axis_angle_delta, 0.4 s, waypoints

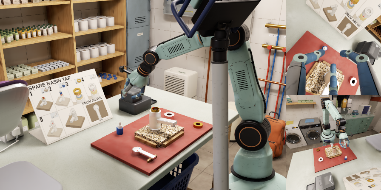R 486 279 234, 49 24 -84, 47 -88 2, 45, tips 0 -34 147, 24 14 147, -24 14 147. Base. Camera -744 886 773, 81 -45 -37, -48 -87 1

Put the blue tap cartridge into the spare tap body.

position: 2.3 2.7 -6.4; rotation: -0.52 0.74 0.43 26.1; gripper: 2.4; thumb: 0.0 1.4 -0.4; index: -1.2 -0.7 -0.5; middle: 1.2 -0.7 -0.5
base: 0.0 0.0 0.0
